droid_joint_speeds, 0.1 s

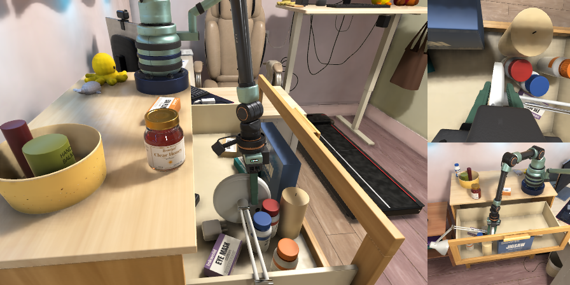R joints -35 76 90 5 -52, 356 246 97, 14 10 -99, 99 -7 13, 31. Camera 819 94 561, -84 8 -53, 9 100 1

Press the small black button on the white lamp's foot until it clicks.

[0.00, 0.30, -0.32, 0.03, 0.00, 0.61]
